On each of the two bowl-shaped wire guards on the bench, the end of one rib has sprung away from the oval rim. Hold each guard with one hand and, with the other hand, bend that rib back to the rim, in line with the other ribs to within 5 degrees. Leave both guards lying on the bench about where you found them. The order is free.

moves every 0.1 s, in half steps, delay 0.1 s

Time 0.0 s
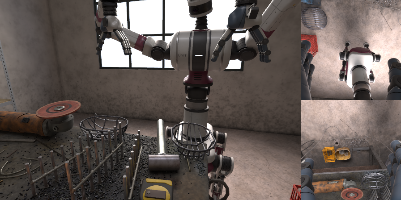C517 R457503452500600500596500471126t500425645i523574647m500574647r477574647e434469525 L570508392499600500404499529126t500576645i523426647m500426647r477426647e639442431

hold
Rt500507503i500496502m500496502r500496502
Rt500532510i500481507m500481507r500481507
Rt500566508i500458510m500458510r500458510
Rt500591493i500447507m500447507r500447507
Rt500591475i500452502m500452502r500452502
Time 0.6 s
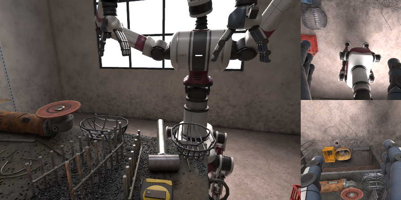C517 R457503452500600500596500471089t500450654i523556653m500556653r477556653e434469525 L570508392499600500404499529126t500576645i523426647m500426647r477426647e639442431

Ri500470499m500470499r500470499
Rt500529484i500492500m500492500r500492500
Rt500512493i500498499m500487498r500498499
Rt500505495i500490491m500474490r500490491
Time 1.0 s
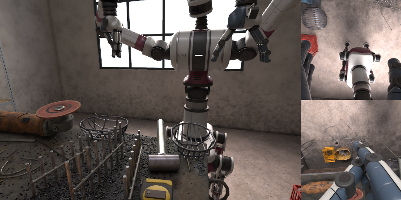C517 R457503452500600500596500471000t500520644i523513656m500531658r477513656e434469525 L570508392499600500404499529126t500576645i523426647m500426647r477426647e639442431

Rt500492499i500493474m500476472r500493474
Rt500483500i500501458m500482457r500501458
Rt500482500i500506465m500486460r500506465
Rt500482503i500508478m500486469r500508478
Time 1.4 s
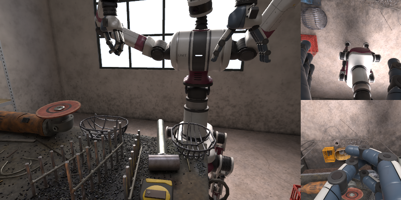C517 R457503452500600500596500471000t500517640i523501631m500528644r477501631e434469525 L570508392499600500404499529126t500576645i523426647m500426647r477426647e639442431

Rt500490501m500497487
Rt500494501i500504497m500501496r500504497
Rt500499500i500503499m500500496r500503499 Lt500499500i500501500m500501500r500501500
R504500498t500501500m500499496 L499500498500506500500t500491500i500509500m500509500r500509500
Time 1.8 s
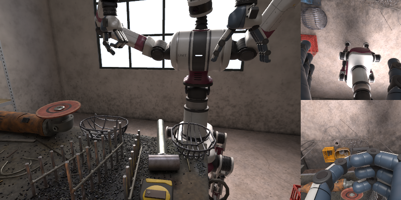C517 R457503452500600500596500471000t500500644i523509609m500513613r477509609e434469525 L570508392499600500404499529126t500576645i523426647m500426647r477426647e639442431

R508500493501498497500t500501500m500499497 L498500496500514500500t500488500i500512500m500512500r500512500
R512500489501496497500 L494498494498524501500t500489500i500511500m500511500r500511500
R516500484503494496500m500499499 L492498490498532501500t500491500i500511500m500511500r500511500
R520498482503494496500t500500501m500499499 L492500490498536501500t500493500i500511500m500511500r500511500
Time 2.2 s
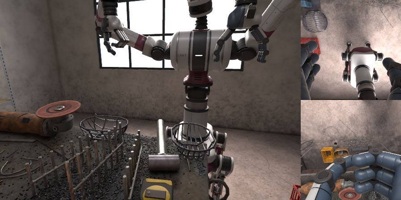C517 R458503451501600500596499473000t500500644i523511609m500512609r477511609e434468523 L570508392499600500408499539109t500565645i523438647m500438647r477438647e639442430

R519498480502494495500 L492500490498536501500t500494500i500511500m500511500r500511500
R520498482502494495500 L492498490498538501500t500494500i500511500m500511500r500511500e501516486
R520500482502496495500 L492498490498538501500t500493499i500511500m500511500r500511500
R520500482500496496500 L491498489498538501500t500492499i500511500m500511500r500511500
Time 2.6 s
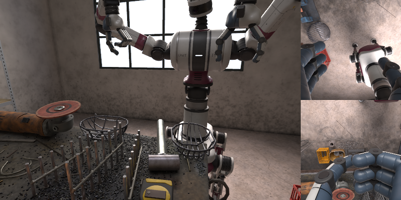C517 R462502447504600502597496477000t500499645i523511609m500512608r477511609e436465519 L568507390498600499422500562089t500558646i523451647m500451647r477451647e639445428

R520498482500494496500 L490498490498536501500t500491500i500511500m500511500r500511500
R520498482502494495500 L491498491497536499500t500490500i500512500m500512500r500512500
R519498480502494495500 L492498490497538499500t500490500i500512500m500512500r500512500
R519500480502494495500 L491498489498538501500t500490500i500512500m500512500r500512500e498514488
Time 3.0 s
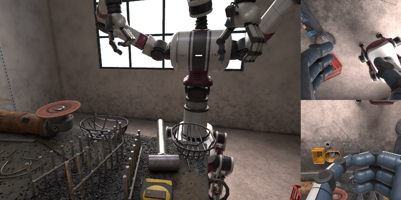C517 R467502443508600503598493481000t500500645i523511609m500512608r477511609e437463515 L566507387498600498441500581067t500549645i523464647m500464647r477464647e638447426

R520500482500494496500 L492498490498538501500t500491500i500506500m500506500r500506500e499516487
R520500482500494496500 L492500490497538499500t500488500i500506500m500506500r500506500e496514489
R520498482502494495500 L491500489497536499500t500488500
R519498480502496495500 L490498490498536501500t500487500
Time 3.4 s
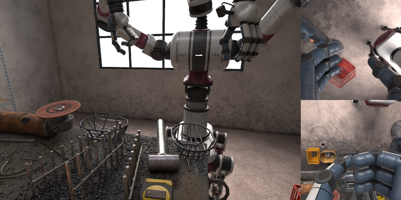C517 R471502439511599504598490485000t500500645i523511609m500512608r477511609e439461510 L565507385497600497467502594046t500538645i523474647m500474647r477474647e637450424

R522498481500496496500 L492498490497538499500t500496499i500503499m500503499r500503499
R521500484500494496500 L492498490497538499500t500490497i500506498m500506498r500506498
R520500482502494495500 L491498491497538499500t500496499i500501500m500501500r500501500
R519500480501494493500 L491498491497538499500i500498500m500498500r500498500
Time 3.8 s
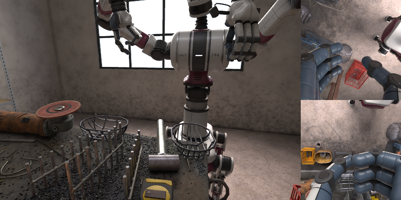C517 R475501436514599506598487489000t500500645i523511609m500512608r477511609e441459506 L563506383496600496494504600031t500527645i523479646m500479646r477479646e635451422

R521498479501494493500 L491498489496536500500t500500501i500497501m500497501r500497501e500514491
R520498482500494496500 L491498489496536500500
R520500482500494496500 L492500490497538499500
R520500482500494496500 L491498491497538499500
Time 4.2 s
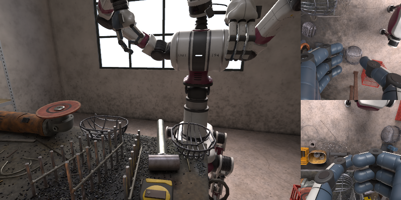C517 R480501431518598507598482493000t500500645i523511609m500512608r477511609e443458501 L561506381495600494521507597030t500525645i523477647m500477647r477477647e634454420

R520498482502496495500 L491498491497536499500
R522498481502496495500 L491498489497536499500
R521500479500494496500 L491498489496538497500
R520500482499494494500 L491498489496538497500e494512494
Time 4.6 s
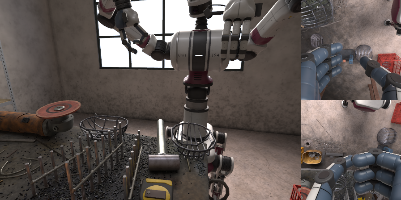C517 R484501428521597509598479496000t500500645i523511609m500512608r477511609e446457496 L559505379494600494547508588030t500525645i523477647m500477647r477477647e632455419

R520498482499496494500 L492498490495538498500e494514489
R520498482502494495500 L492500490497536499500
R520498482502494495500 L492498490497536499500
R520502482500496496500 L491500491496538497500
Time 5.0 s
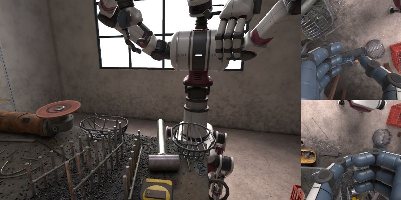C517 R488501424524596510597475500000t500500645i523511609m500512608r477511609e448457492 L557505377494600492568510573030t500525645i523477647m500477647r477477647e631457418

R519500480500494496500e509506479 L490498490495538498500
R520498482499494494500e508508477 L492498490495538498500
R520498482499496494500 L492498490496536497500
R520500482500496496500 L490498490496536497500
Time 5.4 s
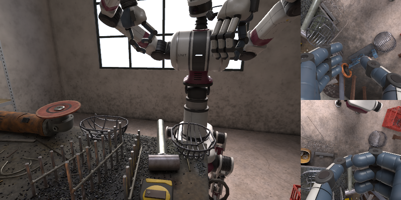C517 R493500420528595511596471504000t500500645i523511609m500512608r477511609e450458487 L555505374492599491587511548030t500525645i523477647m500477647r477477647e629459417

R520500482502494495500 L491498489496538497500
R520498482501494493500 L492498490496538497500
R520500482499494494500 L492498490495536498500
R520500482500494496500 L491498491495536498500e494512494
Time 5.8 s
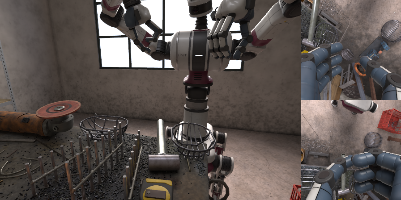C517 R497500416531594513594467508000t500500645i523511609m500512608r477511609e453458483 L553504372492599491597510522030t500525645i523477647m500477647r477477647e626460416

R520498482500496496500 L492498490496538497500
R519500480499496494500 L493500488496538497500
R519500480499494494500 L491498489494536497500
R520498482500494496500 L491498491494536497500
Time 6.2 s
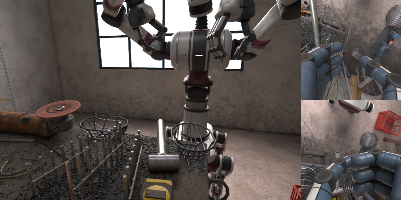C517 R501500412535593514592464512000t500500645i523511609m500512608r477511609e456459478 L552504370491599490599509494030t500525645i523477647m500477647r477477647e624462415

R520498482500496496500 L491498491495538496500
R520500482499496494500 L492500490496538497500
R518500483499496494500 L491500491495536498500
R520500482499494494500 L492498490494536497500e494510497
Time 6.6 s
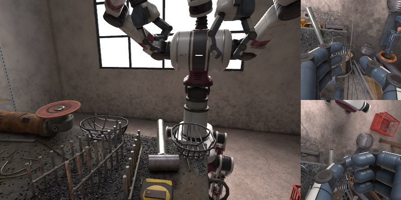C517 R505500408538591515591460515000t500500645i523511609m500512608r477511609e459460474 L550503368490599489594506467030t500525645i523477647m500477647r477477647e622463415

R520500482499494494500 L492496490494536497500
R520500482500496496500 L492498490495538496500
R518498483500496496500 L492500490495538496500
R518498483499494494500 L492498490495536496500
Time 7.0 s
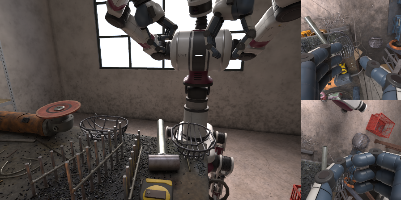C517 R510500404541590516588457519000t500500645i523511609m500512608r477511609e462461470 L548503366489599488582502442030t500525645i523477647m500477647r477477647e620464414

R518500483499494494500 L492498490494536497500
R520500482499496494500 L492500490494536497500
R520498482499496494500 L492500490494538497500
R518500483499496494500 L491498491495538496500e487512498
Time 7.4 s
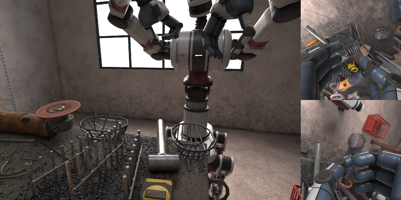C517 R514499401544588518585453522000t500500645i523511609m500512608r477511609e466462466 L546503364488598487563497422030t500525645i523477647m500477647r477477647e618465414

R518500483499496494500 L491498491495536496500
R518500483499494494500 L492498490493536495500
R519498485500494496500 L492498490493536495500
R514500488500496496500 L494498494495528496500
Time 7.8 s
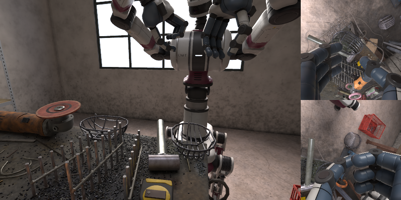C517 R518499397547586519582449526000t500500645i523511609m500512608r477511609e470464462 L545502362488598486539492408030t500525645i523477647m500477647r477477647e615466414

R506500494
hold
hold
R502500499 L500498500498502501500
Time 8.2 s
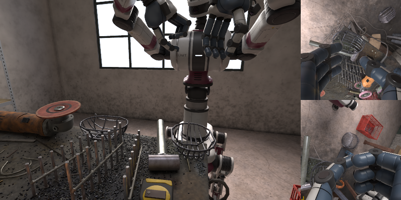C517 R520499395548585520581448527000t500500645i523511609m500512608r477511609e472465460 L544502361488598485527489404030t500525645i523477647m500477647r477477647e613466414

R507500492499498498500 L497500495497514499500
R515500485500496496500 L495500491496528497500
R518500483500496496500 L492500490495536496500
R516500484499496494500 L493498492494536494500
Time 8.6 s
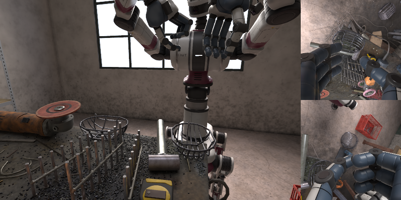C517 R521499394549585520580447529000t500500645i523511609m500512608r477511609e474466458 L543502360487598485517487402030t500525645i523477647m500477647r477477647e613466414

R514498488 L493496495495530496500
R511498491498498496500 L495498496496524497500
R508500493499498498500 L498500496
L499500498497504499500
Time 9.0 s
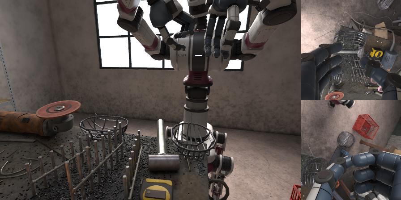C517 R524498391552583521577444531000t500500645i523511609m500512608r477511609e478467455 L542501359486598485494484402030t500525645i523477647m500477647r477477647e610467415

hold
hold
R500502500 L500502500
R499512498502500499500e494512497 L499512498e501502497
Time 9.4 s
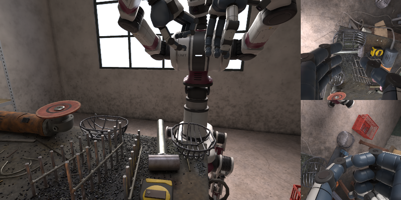C517 R525499391552583521577444531000t500500645i523511609m500512608r477511609e479468455 L542501359486598484492483402030t500525645i523477647m500477647r477477647e610467415

R498528496e486526492 L498530496502500499500e505502493
R496544493502500499500e475536488 L498546492e509504491
R498554492502500499500e468540488 L498556492503500501500e512506489
R500554496502500499500e467540486 L500554496503500501500e513510486
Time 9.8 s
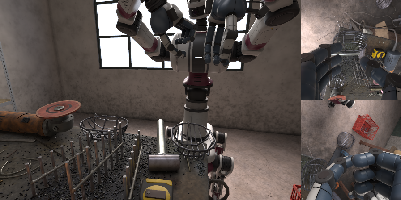C517 R524505390552582522577443531000t500500645i523511609m500512608r477511609e476472453 L541508358487598484492483402030t500525645i523477647m500477647r477477647e611468414

R500542500e468536488 L500542500e512514484
R500534500e471532489 L500536500502500499500e510514485
R500536500502500499500e471534489 L500538500e510516485
R499542498e470538487 L499542498e511518483
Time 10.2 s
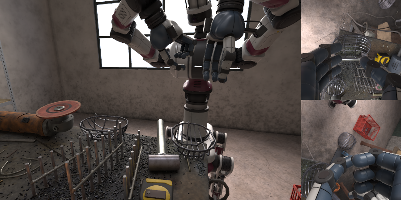C517 R524515389552582522576443530000t500500645i523511609m500512608r477511609e469480451 L541518357487598486492485401030t500525645i523477647m500477647r477477647e614470411

R499544498e469540485 L499542498e513520482
R500540500e470540487 L500538500e512520484
R501536502e471536489 L501536502e511518487
R499536503e471536489 L501538502e511518487
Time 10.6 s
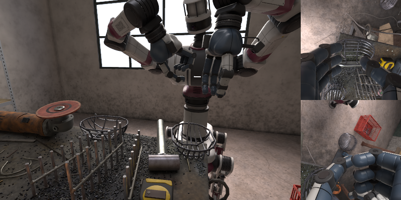C517 R524524389553582523576443530000t500500645i523511609m500512608r477511609e463489448 L541528357487598486493485401030t500525645i523477647m500477647r477477647e616474407

R499538503500500500500e473538488 L501538502500500500500e511520487
R499532503e476534490 L501530502e511518491
R503526505498500501500e480528493 L501524506498500501500e514524488
R503524505498500501500e480528493 L501522506e519542473
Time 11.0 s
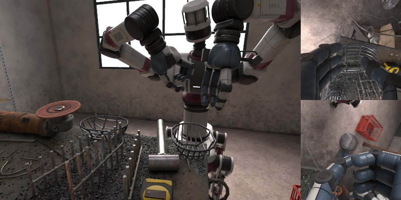C517 R524532390553582523576443530000t500500645i523511609m500512608r477511609e457496446 L541535357487598486493485401030t500525645i523477647m500477647r477477647e618478405

R502518504498500501500e482524496 L501516502498500501500e521548468
R500502504e492508502 L502500504e515530482
R501492506497500499500 L503490505497500499500e506510494
L500494504
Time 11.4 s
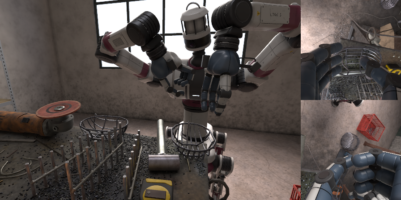C517 R524535390552583521577444530000t500500645i523511609m500512608r477511609e453500445 L542538358486598484493483402030t500525645i523477647m500477647r477477647e622486400

R500504500
hold
L498506496
L491502489
